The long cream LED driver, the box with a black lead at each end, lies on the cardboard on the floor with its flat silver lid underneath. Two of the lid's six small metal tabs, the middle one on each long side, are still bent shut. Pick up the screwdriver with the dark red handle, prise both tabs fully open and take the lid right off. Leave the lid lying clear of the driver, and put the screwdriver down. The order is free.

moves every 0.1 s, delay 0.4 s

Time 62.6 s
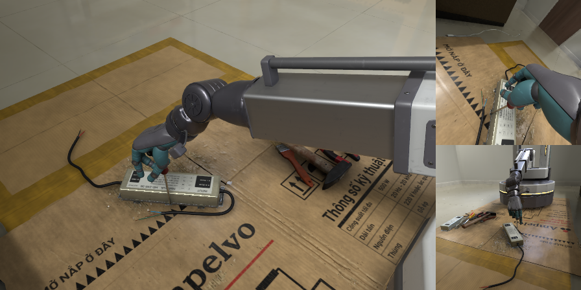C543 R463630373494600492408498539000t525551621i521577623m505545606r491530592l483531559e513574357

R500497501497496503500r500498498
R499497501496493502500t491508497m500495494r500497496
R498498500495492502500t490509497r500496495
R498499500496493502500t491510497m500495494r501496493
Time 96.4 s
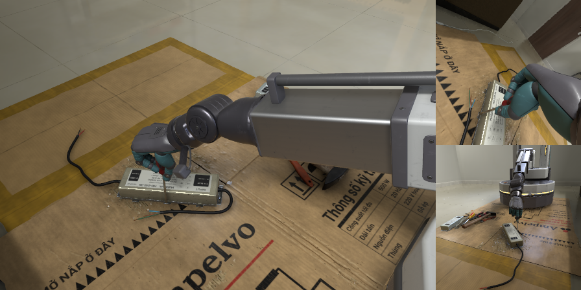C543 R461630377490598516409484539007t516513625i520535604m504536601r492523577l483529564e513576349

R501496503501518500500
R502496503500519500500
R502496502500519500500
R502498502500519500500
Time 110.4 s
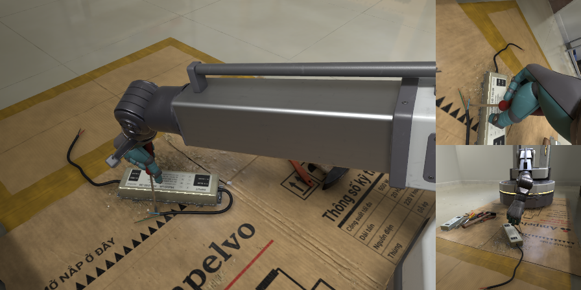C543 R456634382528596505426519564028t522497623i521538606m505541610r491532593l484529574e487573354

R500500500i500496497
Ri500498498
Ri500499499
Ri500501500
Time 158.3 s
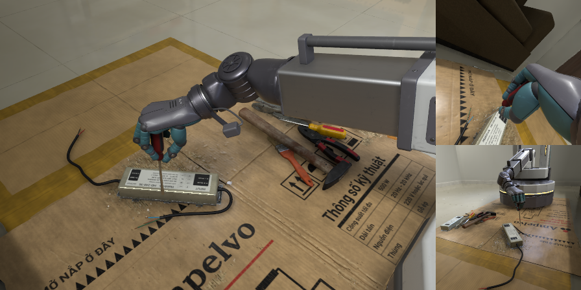C543 R464612374464593491408463488011t510517622i520540612m505545614r492526574l484529564e525569372

R501513529496504500500
R500518515496503499500
R499520506497502499500
R499520501498502499500
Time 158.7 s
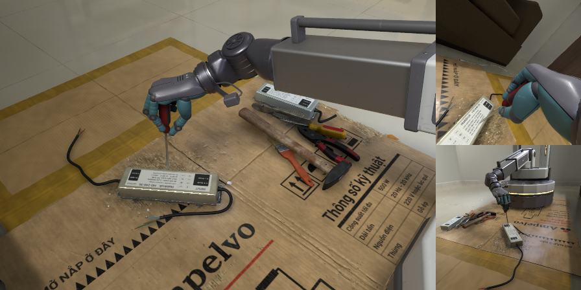C543 R465612394463592488407462495011t510517622i520540612m505545614r492526574l484529564e525571389

R499517500498502499500
R499510500
R500504500
hold
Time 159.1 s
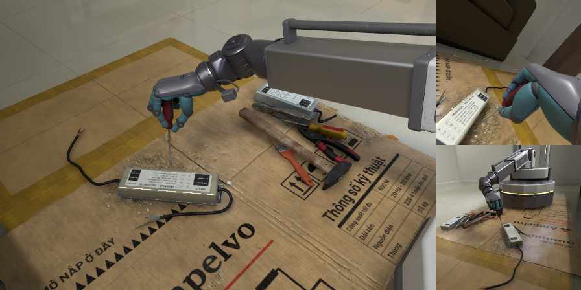C543 R465620400463592485407463500011t510517622i520540612m505545614r492526574l484529564e525578393

hold
R501501499498502500500
R502503498496503499500
R503503498496503499500
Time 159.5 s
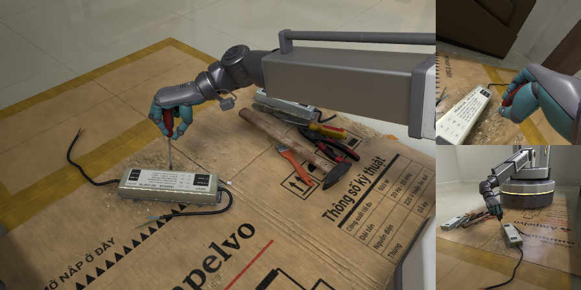C543 R465623399464592484407464502011t510517622i520540612m505545614r492526574l484529564e524580393

R502502498497503499500
R501501499
R500500499499501500500
R500500500
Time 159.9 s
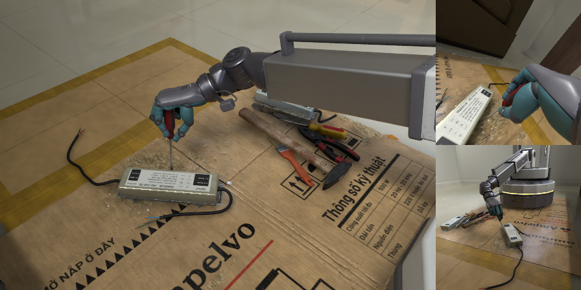C543 R465624399464591481407465507011t510517622i520540612m505545614r492526574l484529564e525581392

Rt504512498i500492494m500496497r499499500
Rt505512498i501491493m500494496
R500501500t506512498i501490492m499492494r498498500
R500501499m499489491
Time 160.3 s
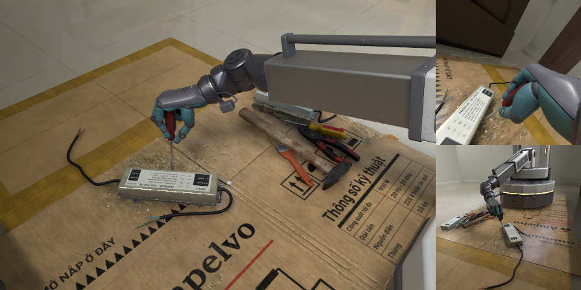C543 R466625398464591480407465509011t510517622i520539612m505545614r492526574l484529564e526581392

R500502499i501490492m500487489
R500503499i501490492m500487488r501501499
R500504500t501513497m500501501
R500504499t497514497m500505504r501501500
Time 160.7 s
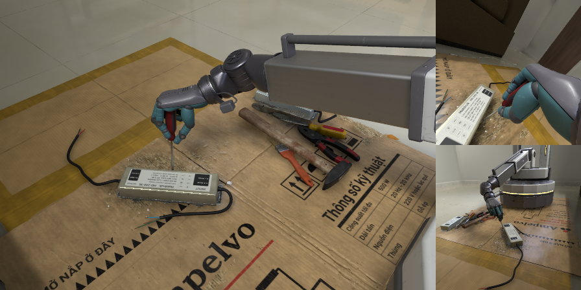C543 R466625398464591481407465509010t512516622i520538611m505544614r490525574l484529564e526581392

R500504499t495514497m499507506
R500503498t494512497i500496497m499505504r501501500
R499503498501500501500t496508498i500499500m499500501
R499503498t498506498i500501501m501494496r502501501
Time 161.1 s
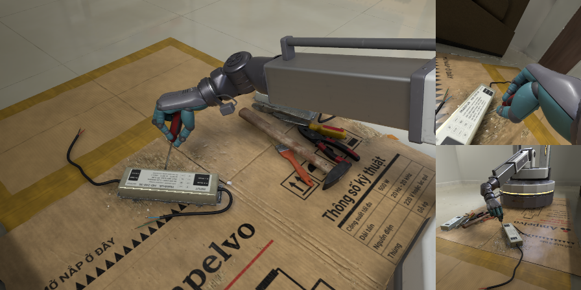C543 R466626398464591480407465509006t514517622i521533607m505543613r491525574l484529564e525583392

Rt502505498m502488491
hold
Rt504505499m502493495r498499500
Rt505504499m500492493r497498500
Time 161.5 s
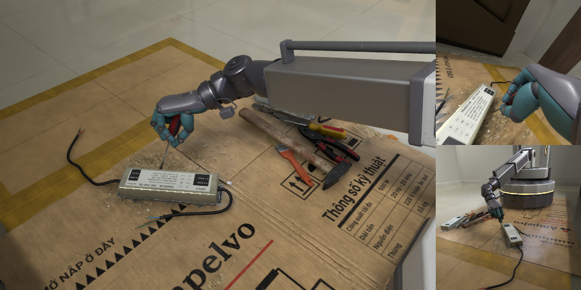C543 R465628397463591481407464509003t509521621i521531606m503548617r492526574l484529563e525584391

R500500500500500499500m500491491r496498501
R498499500501498496500t502505498m500490490r499499500
R496499500503495493500t499503498m499496496r501501500
R494499499504491490500t498503498m500503504r502501499
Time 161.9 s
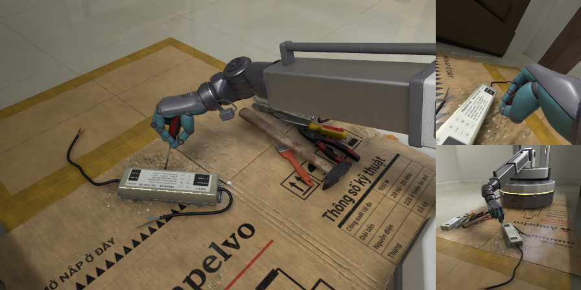C543 R465628397463591481407464509002t514521621i521531606m505544614r491526574l484529564e525584391

R492499498504489487500t496504498m500509509
R492498498504490487500t496504498m500511509r501501499
R494499498504492489500t498504498m499509507
R497502499503494493500t502503499m500501501
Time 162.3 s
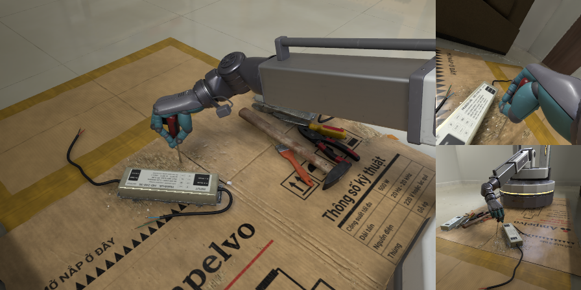C543 R464628397473594482404472501000t515525619i521532606m504537607r491525575l484529564e521581392

R499506499502496496500t504503499m500497497
R500508500m501495496r500499500
R501509500500500499500t503503499
hold
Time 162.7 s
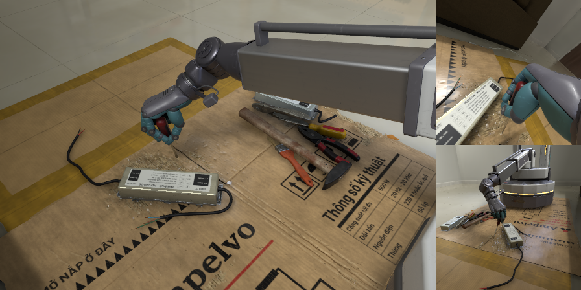C543 R462628396490598485401488488000t512526617i521532606m504548617r492526574l484529564e512576394

hold
R500500500
hold
R501500500500499500500
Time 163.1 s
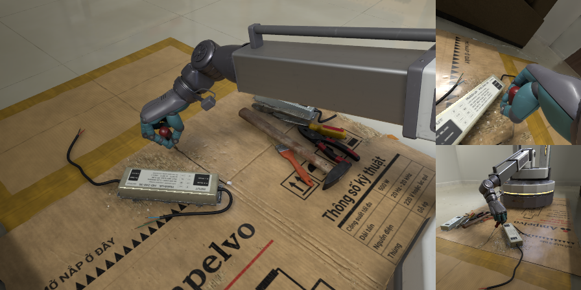C543 R463631396492599485401490487000t514526618i521532606m505543613r492525574l484529564e511578394

R505502499501495501500
R510504497502491501500
R515506495504487502500
R518507494505484502500
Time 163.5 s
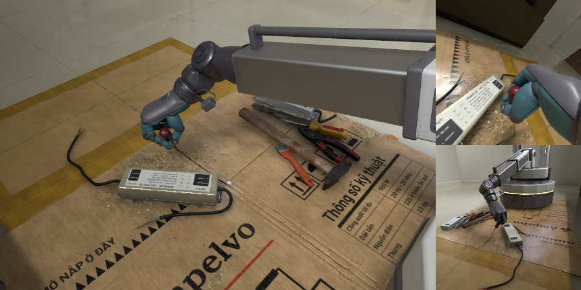C543 R463631396492599485401490487000t514527618i521533607m505543613r492525574l484529564e511578394

R520508495505482502500
R521509496505482502500
R523510498505482502500
R524510500505482502500
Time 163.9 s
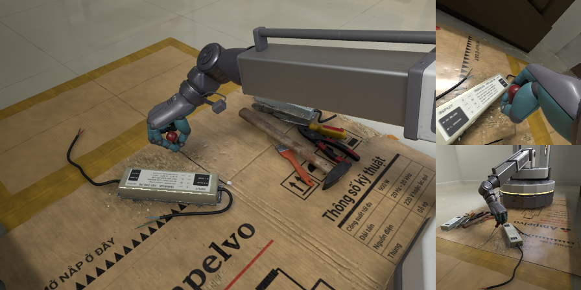C543 R468634394491599489406488469000t514527618i521533607m505543613r492525574l484529564e514580395

R524509502505482502500
R524509504505482502500
R523510506505482502500
R523511508505482501500
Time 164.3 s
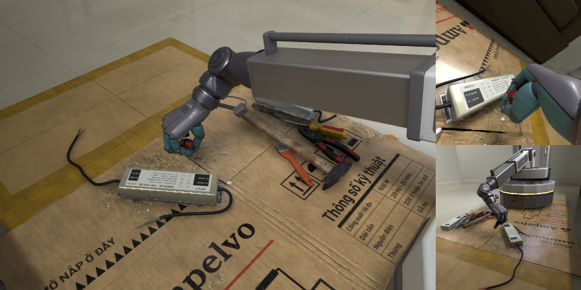C543 R478638393490599494417489445000t514527618i521533607m505543613r492525574l484529564e520583397

R523512511505482501500
R522513512505483502500
R520513513505483502500
R519513513504484501500
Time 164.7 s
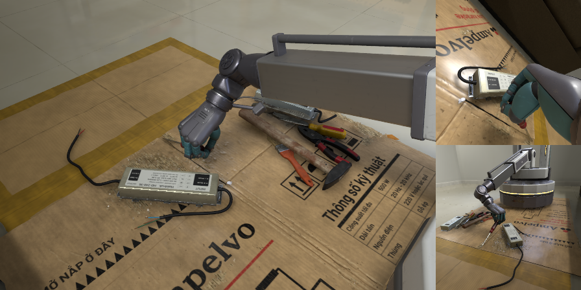C543 R488642396488599499435491425000t514527618i521533607m505543613r492525574l484529564e524586402

R516512513504487501500
R513512511503489501500
R510511509503491500500
R508511508502493500500
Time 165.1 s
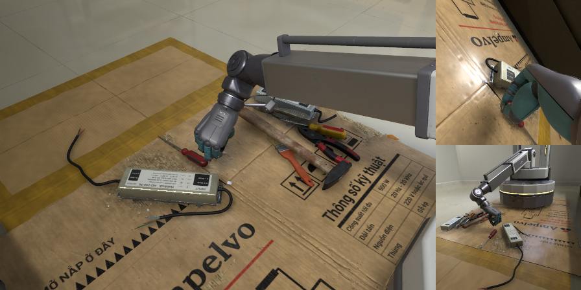C543 R496647401484599503455495411000t514527618i521533607m505543613r492525574l484529564e527590408

R507510507502494500500
R506509507501495501500
R504505504501497500500
hold
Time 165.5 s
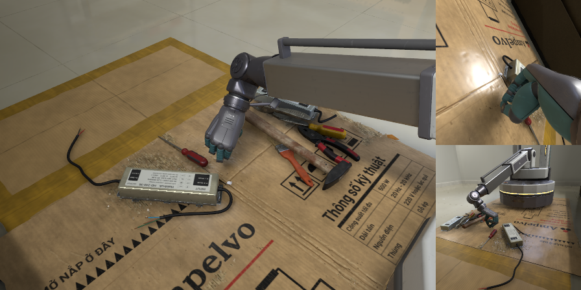C543 R501652405483598504468499405000t514527618i521533607m505543613r492525574l484529564e529593412

hold
hold
hold
hold
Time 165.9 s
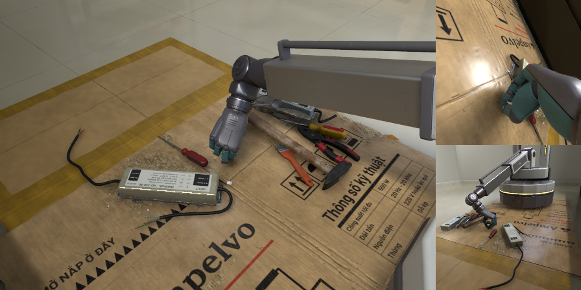C543 R503654407482598505472500404000t514527618i521533607m505543613r492525574l484529564e529595414

hold
R500501500
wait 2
R499496500499504499500t501498504i501529515m502523509r500506503l499503507
R498490500498509497500t501495504i501534515m503528509
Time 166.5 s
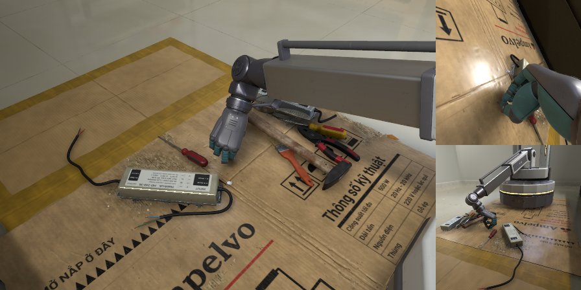C543 R502654407482598505472500404000t514527618i521533607m505543613r492525574l484529564e529595413

R497481500497515494500t501492503i502534512m502527507r499504504l499503506
R495476501496520493500i503522504m499516503r499501501
R494472501495527492500
R494473501494533492500
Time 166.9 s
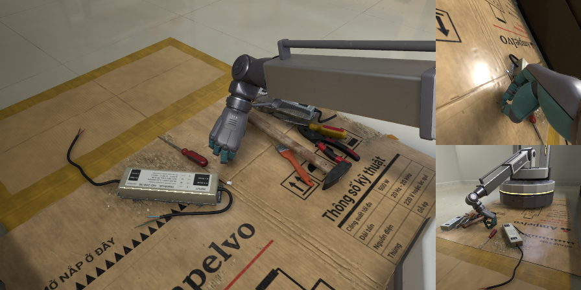C543 R502652407484599505467499406017t515525621i520554619m508560620r492530577l483531568e529593413

R493481501496537495500
R493490502498539499500r500500499
R494496501499541501500
R494497501500542501500
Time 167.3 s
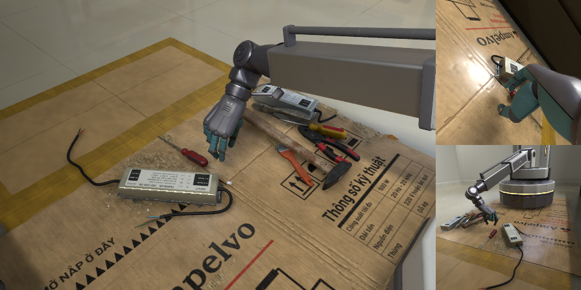C543 R500642407497600501434499424042t515519621i523575623m507575623r491531579l482532570e531584411

R493497501500541500500
R493496501500541500500
R494496502500541501500
R494496501501542501500
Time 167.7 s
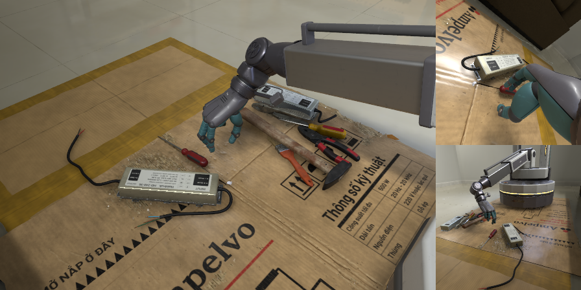C543 R498639408499600500404499473042t515519621i523576623m507576623r491531579l482532570e538581400

R492498501501541500500
R490499500500541500500
R489501501500541500500
R487503500500541500500
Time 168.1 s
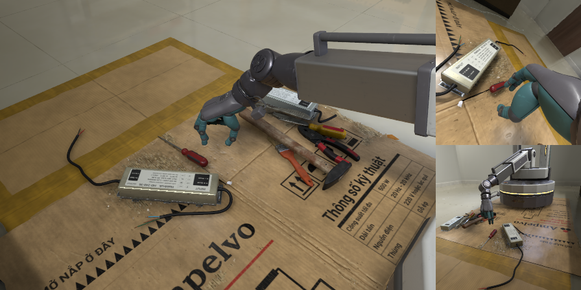C543 R495637409499600499405499531042t515519621i523576623m507576623r491531579l482532570e538579386

R486504500501541500500
R486504501501541500500
R486504501500541499500
R486504501500542499500
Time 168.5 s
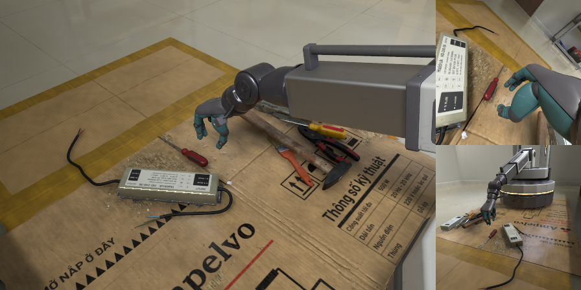C543 R490637409498600499439500579042t515519621i523576623m507576623r491531579l482532570e528579374

R488505501499541499500
R490505502497539501500
R494507502494535503500
R498508502491531505500
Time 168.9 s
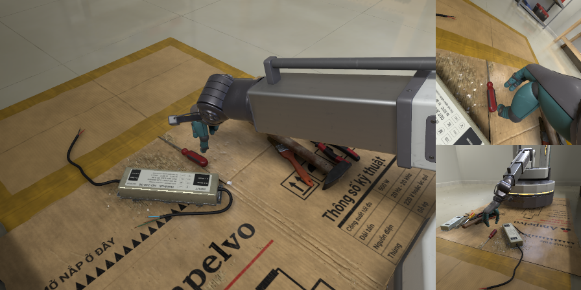C543 R485639409498600499493501600042t515519621i523576623m507576623r491531579l482532570e510580368

R501508501491525506500
R501506501493520506500
R501504501495514504500
R501503500496509502500
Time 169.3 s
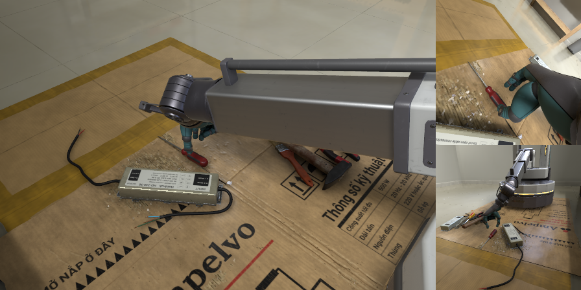C543 R482641409491599494543509590042t515519621i523576623m507576623r491531579l482532570e497581372

hold
hold
hold
R500508500499500501500
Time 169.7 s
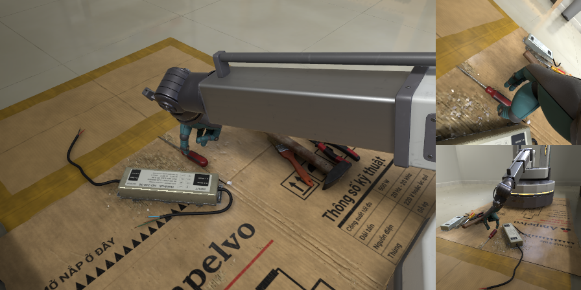C543 R482643409483598489561519577042t515519621i523576623m507576623r491531579l482532570e496581377

R501516500499501501500
R501520500
R501518500499501501500
R500515500
R500512500
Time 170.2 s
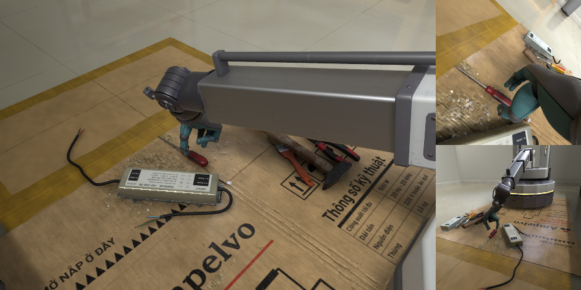C543 R482645409482598488561521576042t515519621i523576623m507576623r491531579l482532570e496584378

R500507500
R500505499500500500500
Rm500503501
hold
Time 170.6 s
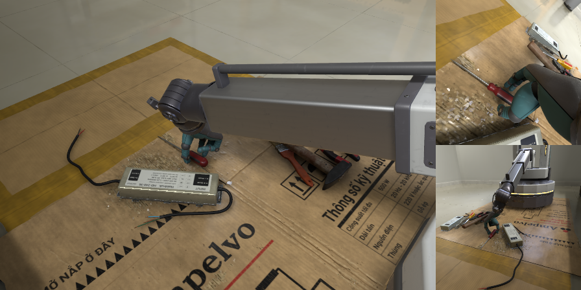C543 R482652409481597488562522575042t515519621i523576623m507575623r491531579l482532570e496589378

Rm500504501
R500504499501500499500
R499503499503500498500
Rm499505502
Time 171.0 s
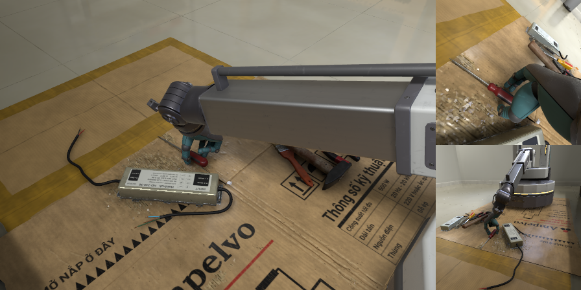C543 R482652409482598488562521575042t515519621i523576623m507574622r491531579l482532570e496590378

hold
R500503500500500500500
Rm500505501
Rt500501501i500495500m500500501
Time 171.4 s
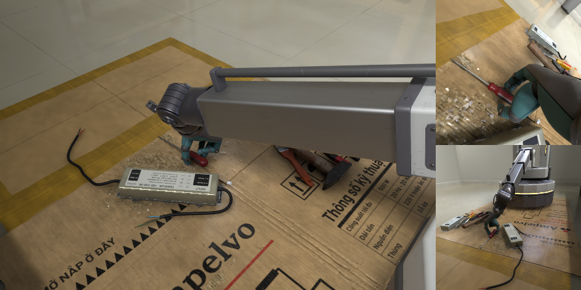C543 R482652409484598491563517576042t515519621i523576623m506575622r491531579l482532570e495591377

Rt500504500i500492499m500496500
Rt500505500i500492500m500495500
R500503499t500505500i500494500m500495500
Rt500504500i500496500m500495500
Rt500504500i500494499m500495500
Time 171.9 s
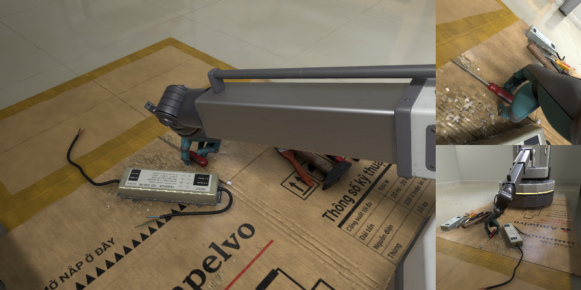C543 R482652410484598491563517576038t515520622i523572623m506574623r491531579l482532570e494591377

Rt500504500i500494499m500495500
Rt500504500i500499500m500495500
Rt500499500i500501500m500496500
R500501500t500499500m500495500
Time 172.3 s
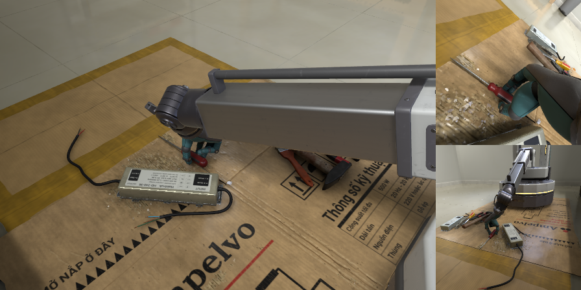C543 R482653409484598491563517576027t515525622i524565623m506568623r491531579l482532570e495591377

Rt500502500i500499500m501500500
Rt501520494i499490498m500492497r500500497l500500499
Rt504536484i497482495m499485492r501499496l501499497
Rt506544475i496475491m498477487l501499496
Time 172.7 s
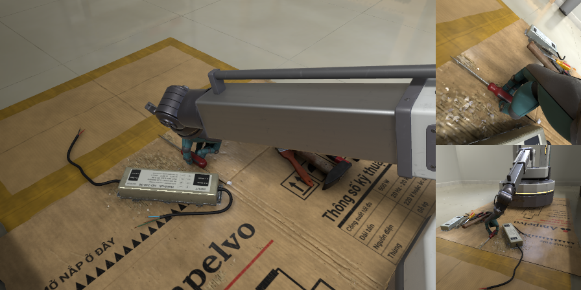C543 R482653409484598491563517576024t515525622i524565623m506563623r491531579l482532570e495591377

Rt506541477r500499496l502499496
Ri498474490m499476486r500499496l502500496
Rr500499496l501500496
Rr500499496l501499496
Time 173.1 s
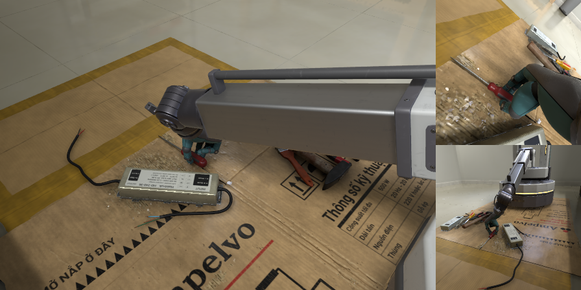C543 R482653409484598491563517576017t515531621i522563623m506562623r492530576l483531567e495591377

Ri499475491r500499496l500499496
Rr500499496
Rt505540477m500477487r500499496l500500498
Rr500499496l500501498
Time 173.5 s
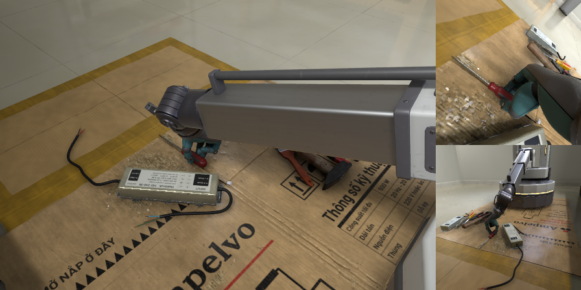C543 R482653409484598491563517576017t515531621i521563623m505562622r492529572l484531562e495590377

hold
Rr500500497l500501498
hold
hold
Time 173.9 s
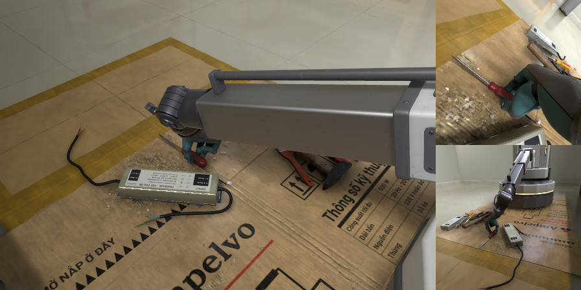C543 R482653409484598491563517576017t515531621i520563623m506562622r492528568l483530558e495590376

R501494499t504540477m498476487r500501498
R502488499
R502483499
R502482499
R501483498
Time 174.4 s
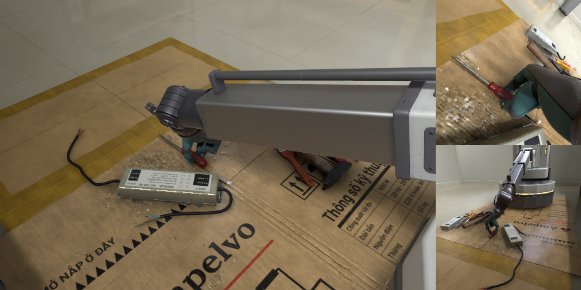C543 R482652409484598491563517576017t515531621i520563623m507562622r492528565l483531556e495589376

R501486499
R501492499
hold
hold
